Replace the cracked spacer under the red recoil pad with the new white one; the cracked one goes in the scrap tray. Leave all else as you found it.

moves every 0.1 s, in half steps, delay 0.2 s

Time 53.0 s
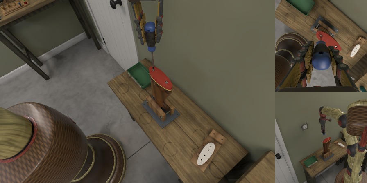C558 R500579346500600500589500455030e405485305

R496496499502618500500
R496496499502618502500
R496496499502616502500
R496496499500616500500
R496496499500616500500
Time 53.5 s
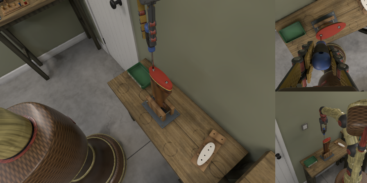C558 R500579346500600500503500400030e405485305

R496496499502616500500
R496496499502616500500
R496496499502616500500
R496496501500610500500
R496500501500570500500
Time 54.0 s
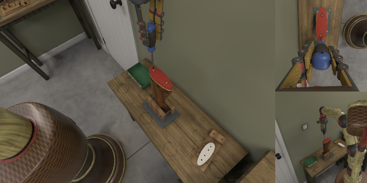C558 R499580346500600500420500441030e405485305

R496504501500526500500
R496508499
R496508499
R496506499
hold
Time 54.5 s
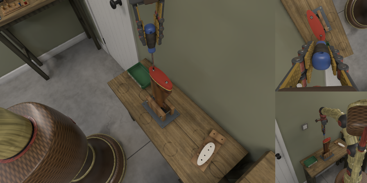C558 R499581346500600500402500479030e405485305

hold
R498506498500452500500
R498506498500404500500
R498506498500384500500
R498506498498382500500
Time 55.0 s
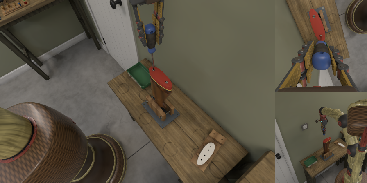C558 R499581346500600500410500457030e406485305

R498506500498382500500
R496506501498382500500
R496506499500382500500
R496506499500382500500
R496506499500382500500
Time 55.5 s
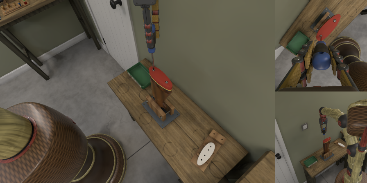C558 R500581346500600500504500400030e406485305

R496506501498380500500
R496506501498380500500
R496506501498382500500
R496506501500382500500
R496506499500382500500
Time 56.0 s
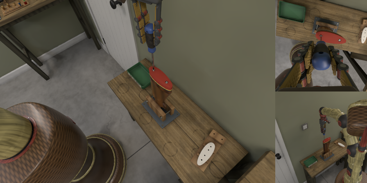C558 R500581346500600500585500447030e406485305

R496506499500382500500
R494506501500382500500
R494506501498380498500
R494506501500380498500
R496506499500382500500
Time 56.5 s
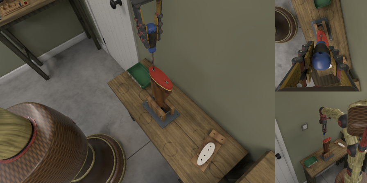C558 R499581347500600500582500558030e406485305

R496506499500382500500
R496506499500382500500
R494504499500390500500
R494496499500428500500
R496488499500478500500
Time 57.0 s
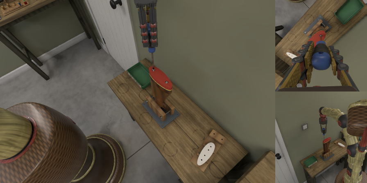C558 R499580346500600500500500600030e406485305

R496486499502542500500
R496488499502590500500
R496492499502612500500
R498494500500616500500
R498496500500616500500
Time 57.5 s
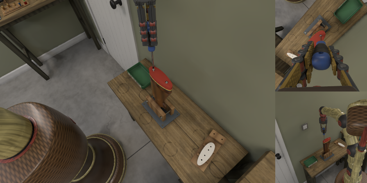C558 R499579346500600500522500597030e405485305

R498498500500616500500
R498496498502616500500
R498496498502616500500
R498494498502616500500
R498496498500616502500
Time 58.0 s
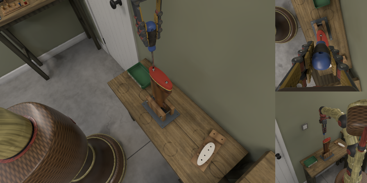C558 R500579347500600500596500527030e405485305

R498496498500616502500
R498498498502616500500
R495496497502616500500
R495494497502618500500
R495494497500618500500
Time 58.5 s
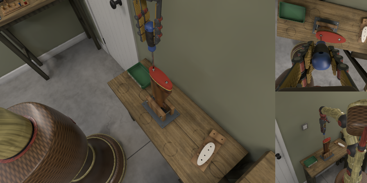C558 R500579346500600500562500422030e405485305

R496496499500616500500
R496498501502616500500
R496496499502616500500
R496496499502616502500
R496496499502616502500
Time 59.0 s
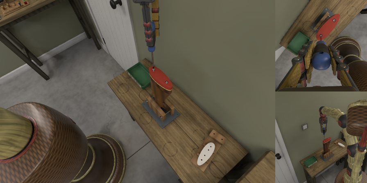C558 R500579346500600500471500404030e405485305

R496496499500616500500
R494496499500610500500
R494500501502570500500
R496504501
R498508498500504500500
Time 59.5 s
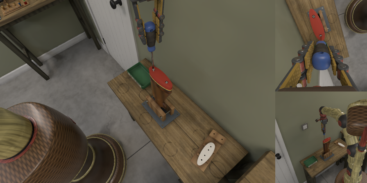C558 R499579346500600500403500477030e405485305

R498510498
R496508501
Re509492506
Re509492504
Re507494505
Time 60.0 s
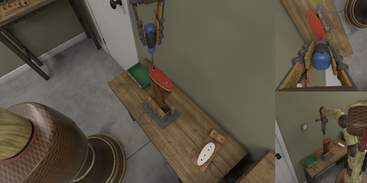C558 R499580346500600500402500479030e405485305

R496506499
hold
R496506499500492500500
R496506499500452500500
R496506499500408500500
